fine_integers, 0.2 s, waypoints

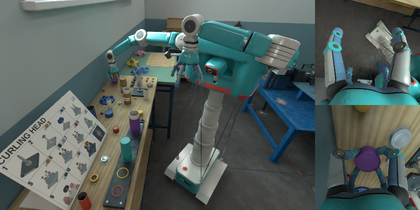R 257 -790 42, 0 1 -100, -1 100 1, 52, tips 0 -32 122, 33 0 122, 0 33 123, -32 0 123. L 418 -23 356, 0 0 -100, 0 -100 0, 126, tips 0 73 123, 73 0 123, 0 -73 123, -73 0 123. Base. Camera 1002 286 663, -64 -51 -57, -63 77 2
25701,-78999,4231,-96,31366,205,5183,0,-3219,12227,3277,0,12246,0,3304,12252,-3234,0,12258,41796,-2289,35566,-31412,1,29,12610,0,7271,12313,7281,0,12308,0,-7279,12308,-7279,0,12308,0,0,0

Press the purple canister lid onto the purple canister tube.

25944,-78471,8311,-296,31369,203,3719,0,-1929,11786,1398,0,11584,0,1341,11575,-1246,0,11530,41779,-2283,35574,-31415,2,17,12610,0,7274,12311,7282,0,12307,0,-7281,12308,-7280,0,12308,-18,0,-1
